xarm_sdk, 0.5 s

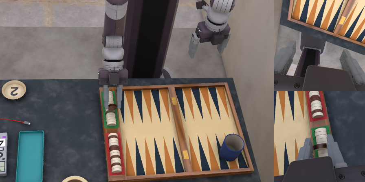R 459 -347 931, 65 -13 -75, -17 -99 2, 31. L 414 -23 1086, 0 0 -100, 0 -100 0, 94. Camera 1294 -640 2198, -55 25 -80, 28 96 10
right.set_servo_cartesian([459.4, -347.3, 931.5, 178.4, -41.2, -8.7])
right.set_gripper_position(281)
left.set_servo_cartesian([413.7, -23.0, 1085.8, -179.8, 0.0, 0.1])
left.set_gripper_position(850)

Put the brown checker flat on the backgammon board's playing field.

right.set_servo_cartesian([464.4, -306.7, 927.0, 177.8, -21.1, -9.9])
right.set_gripper_position(255)
left.set_servo_cartesian([413.5, -21.8, 1085.8, -180.0, -0.1, 0.1])
